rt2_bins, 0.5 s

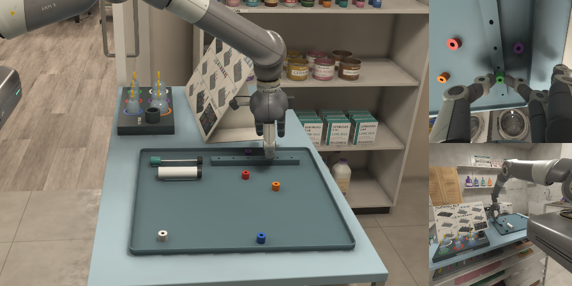R 806 95 48, 10 1 -99, 18 98 3, 13, tips 0 -20 175, 30 107 171, 0 16 177, -30 100 174. Base. Camera 546 -1118 703, 8 88 -46, 100 -7 3

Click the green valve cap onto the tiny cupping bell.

0 83 115 160 128 128 145 255 128 128 128 128 128 128 128 128 128 128 128 128 128 128 128
